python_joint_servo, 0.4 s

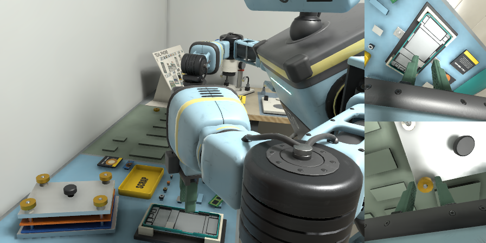R joints 131 68 -104 133 -92 83 167, 383 -287 843, 0 0 -100, -98 20 0, 38. L joints 119 52 -89 130 -92 90 -85, 395 200 850, -1 0 -100, -29 96 0, 27. Torso joints 338. Base. Camera 409 729 1221, 1 -94 -35, -100 -2 3
right.servo_j([2.282, 1.190, -1.817, 2.328, -1.599, 1.457, 2.907])
right.gripper.move(0.038)
left.servo_j([2.079, 0.904, -1.560, 2.272, -1.603, 1.569, -1.484])
left.gripper.move(0.027)
torso.move(0.338)
base.move(0.000, 0.000, 0.000)

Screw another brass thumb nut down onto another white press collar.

right.servo_j([2.326, 1.259, -1.755, 2.266, -1.520, 1.535, 2.542])
right.gripper.move(0.043)
left.servo_j([2.079, 0.902, -1.560, 2.270, -1.602, 1.569, -1.483])
